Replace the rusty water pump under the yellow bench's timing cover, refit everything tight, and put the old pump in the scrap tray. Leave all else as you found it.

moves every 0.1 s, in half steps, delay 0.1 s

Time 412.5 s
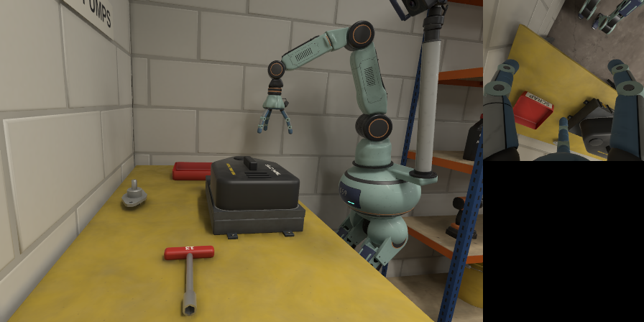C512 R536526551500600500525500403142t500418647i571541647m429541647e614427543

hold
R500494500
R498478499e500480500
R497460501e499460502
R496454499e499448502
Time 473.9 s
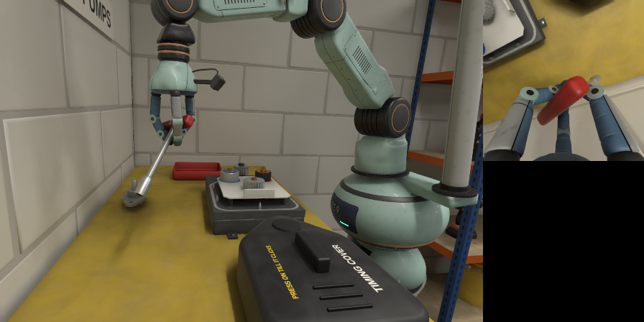C512 R467520386500600501437501422000t500495643i509498644m494504644e543444427

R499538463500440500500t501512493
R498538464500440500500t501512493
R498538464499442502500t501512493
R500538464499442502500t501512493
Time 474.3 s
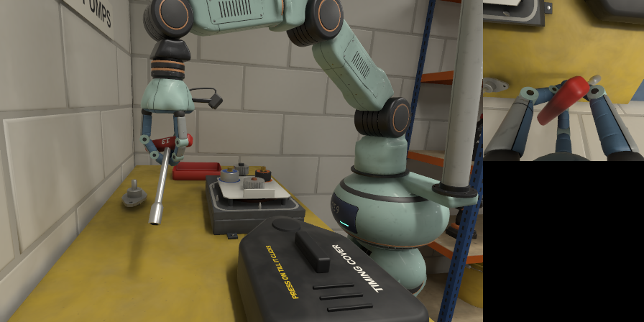C512 R466530377500600500484500401000t500495643i509498644m494504644e540451420

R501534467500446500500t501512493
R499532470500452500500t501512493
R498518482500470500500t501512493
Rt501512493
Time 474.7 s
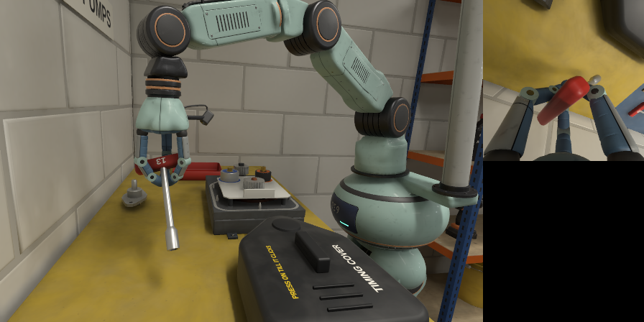C512 R466537371500600501517501402000t500495643i509498644m494504644e538457416

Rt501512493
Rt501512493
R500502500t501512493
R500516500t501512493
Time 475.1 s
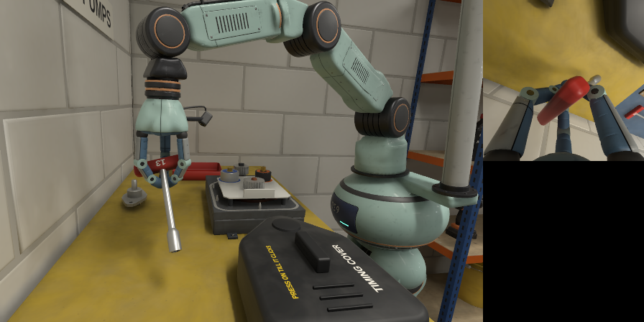C512 R466537371500600500518500402000t500495643i509498644m494504644e538457416

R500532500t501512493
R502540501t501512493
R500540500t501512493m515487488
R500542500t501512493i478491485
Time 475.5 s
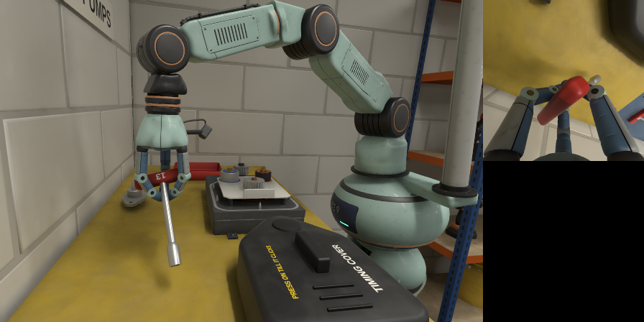C512 R466545371500600500518500402000t500495643i509498644m494504644e537459416

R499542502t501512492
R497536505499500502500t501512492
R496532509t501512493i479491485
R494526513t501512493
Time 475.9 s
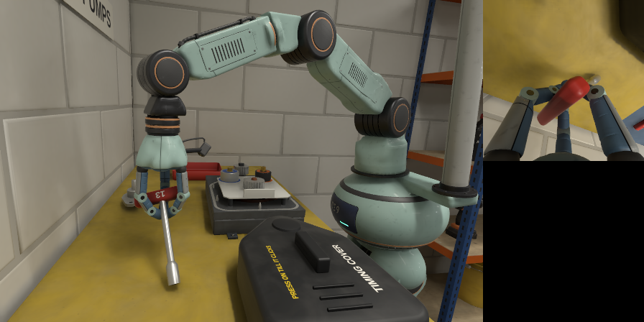C512 R466554372500600500518500402000t500496642i509499644m494504644e535462415

R493520514t501512493
R491518516t500511494i477494486m518490487
R491518516
R491518516i478494486
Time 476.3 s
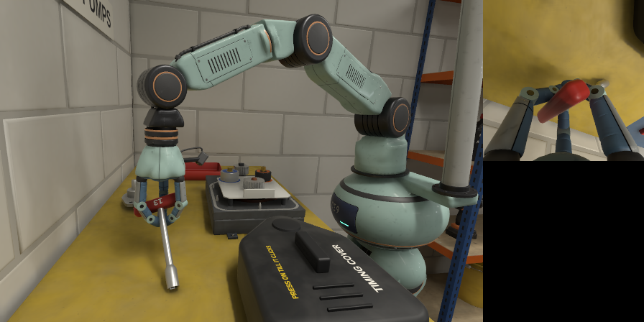C512 R464558375500600500518500402000t500496643i509500645m494505644e534464417

R493520514m517489488
R494520513t500509495i480494487m515489489
R494520513t500508496i481494489m514490490
R494520513t500507496i482495490m513491491
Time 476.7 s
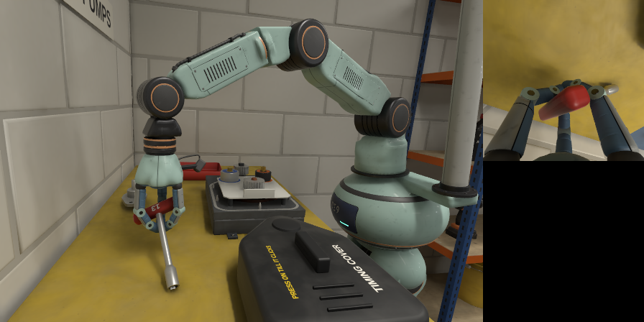C512 R462563378500600500518500402000t500496643i509500645m494505644e532466418

R495520511t500506497i483496491m512492492
R494520508t500505497i485496492m510492493
R497520508t500504498i486497493m509493494
R497520508t500503499i487498494m508494495
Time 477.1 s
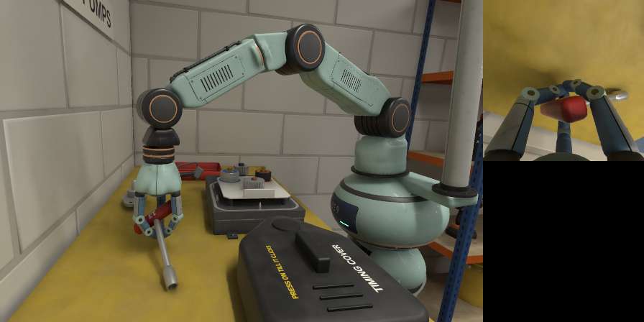C512 R461567380500600500518500402000t500496643i509500645m494505644e531468418

R495518507i488498494m507495495
R495518507t500502499i489499495m506495496
R495518507t500501500i491500496m505496497
R498512503t500499500i493501497m503497498
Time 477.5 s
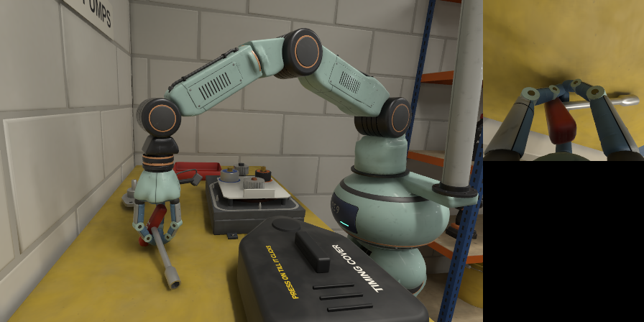C512 R460572382500600500518500402000t500495644i510501646m493505645e529471418

R499504502t500498501i495502498m501498499
Rt500498501
R500500500
Ri495501499m502499499
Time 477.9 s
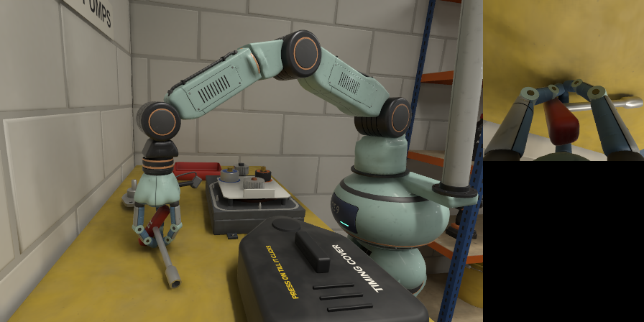C512 R460573382500600500518500402001t500494645i509503646m492505645e529471419

Rt500492502i502504500m496502501
Rt500480502i514510501m485509501
Rt500475502i521514501m478513502
Rt500477500i520512501m480511501
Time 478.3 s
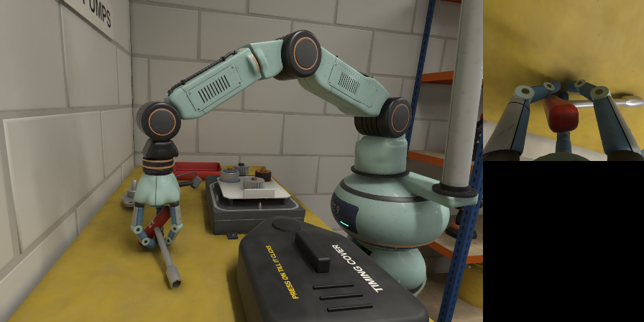C512 R460573382500600500518500402029t500476647i519511646m481511646e529471419

Rt500483499
Rt500490499m493503500
Rt500499500m498501500
hold
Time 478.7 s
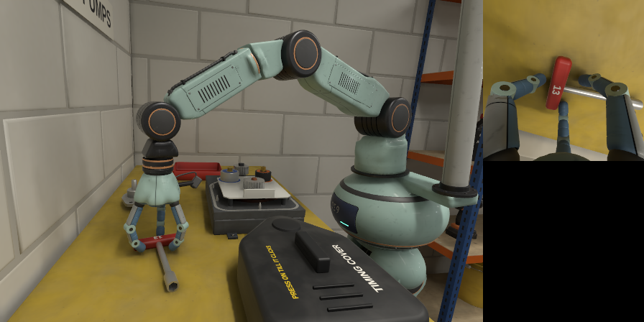C512 R460573382500600500518500402059t500460646i531518647m469518647e529471418

Rt500504501
Rt500502500
hold
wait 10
R501502503500484500500
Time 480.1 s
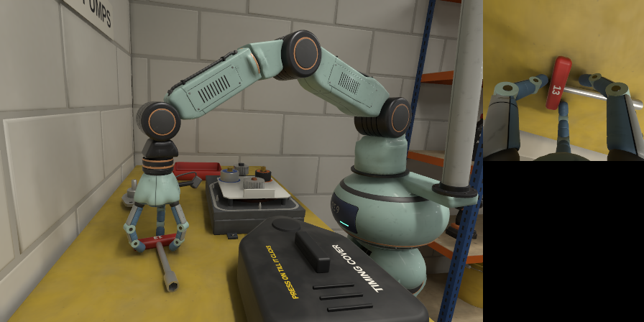C512 R460573382500600500518500402056t500464647i531518647m469518647e529471418

R499506504500470500500
R499506504500466500500
R498506503500468500500
R499504502500480500500
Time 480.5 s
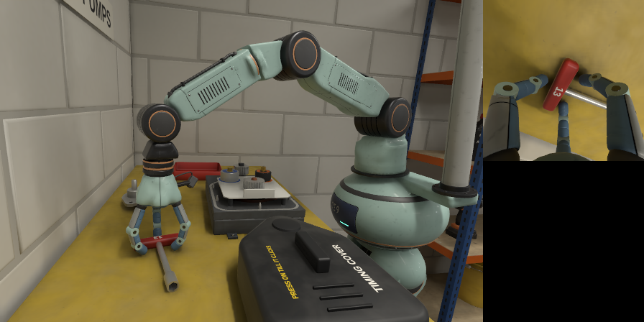C512 R460574383500600500541500409056t500464647i531518647m469518647e529471419

hold
hold
Rt500506500i495496500m506497500
Rt500512500i490494500m511494500
Rt500512500i490494500m511494500
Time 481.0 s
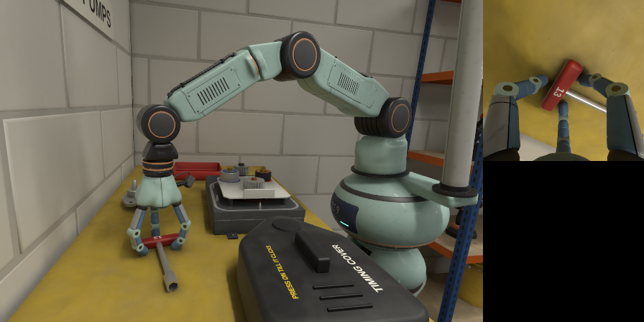C512 R460574383500600500543500410051t500466647i529517647m471517647e529472419

Rt500512500i489494500m511493500
Rt500504500i489494500m511493500
Rt500504498i495497498m505497497
Rt500512494i488491492m514491491
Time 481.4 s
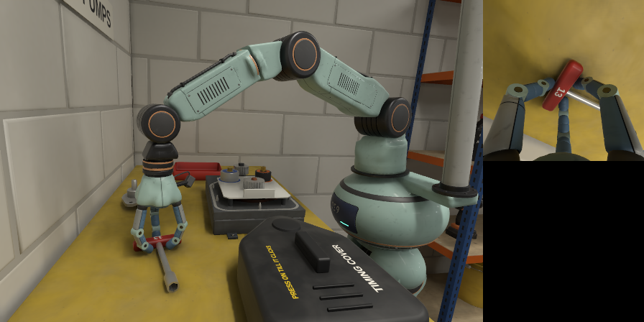C512 R460574383500600500543500410030t500475648i518512648m481511648e529471419

Rt500521489i482487486m521487485
Rt500523488i481485486m520485486
Rt500524489i485485490m516484489
R500498500t500523489i486485490m514484490
